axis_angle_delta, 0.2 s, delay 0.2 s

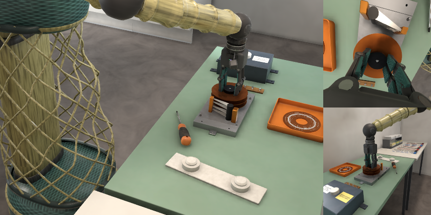R 785 0 912, 0 1 -100, -100 7 0, 45. Camera 1088 -1363 1701, -32 78 -54, 92 40 3

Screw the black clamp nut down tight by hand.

position: 0.0 -0.2 0.0; rotation: 0.00 0.01 -1.00 47.0; gripper: 3.6
